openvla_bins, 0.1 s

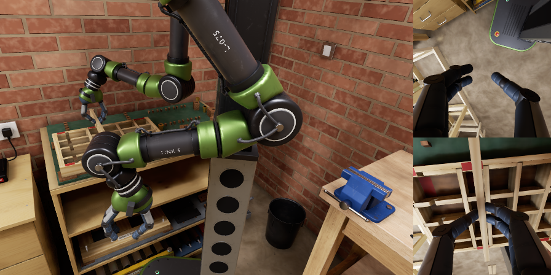R -472 -74 1138, -1 85 53, 85 -27 45, 5, tips 0 -12 144, 12 10 146, -12 11 146. L -201 237 657, -27 85 46, 96 19 21, 32, tips 0 25 145, 12 -24 146, -12 -24 146. Base. Camera 1513, 7 -87 -49

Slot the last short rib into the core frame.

116 137 114 129 128 127 0 128 128 128 128 128 128 128 128 128 128 128 128 128 128 128 65 128 128 128 128 128 128 128 128 128 128 128 128
